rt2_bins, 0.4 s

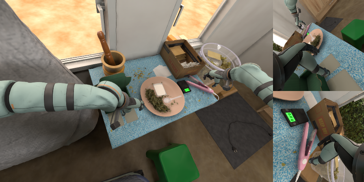R 580 -617 61, -6 -30 -95, 97 22 -13, 33, tips 12 8 105, 13 71 105, 5 36 62. L 499 -124 60, -1 0 -100, -15 99 0, 67, tips 13 1 105, 18 -79 105, 4 -79 106. Base. Head -17 30. Camera 342 -29 534, 46 -26 -85, -25 -96 15

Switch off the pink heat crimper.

0 126 129 128 122 142 187 150 128 128 128 128 128 128 128 128 128 128 128 128 128 128 128 43 128 128 128 128 128 128 128 128 128 128 128 128 128 128
